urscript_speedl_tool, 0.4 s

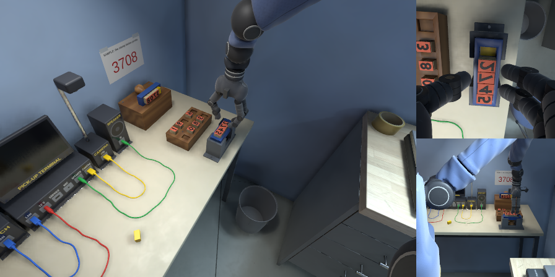R 96 520 584, -3 100 1, 88 3 -48, 38, tips 0 -31 177, 15 30 178, -15 30 179. Base. Camera 665, 4 74 67, 100 -6 0

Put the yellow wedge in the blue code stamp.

speedl(in_tool([-0.204, -0.015, -0.001, -0.02, 0.02, 0.22]), a=5)
rq_move(189)
set_thumb([0.000, 0.000, 0.000])
set_index([0.000, 0.000, 0.000])
set_middle([0.000, -0.001, -0.002])
set_base([0.000, 0.000, 0.000])
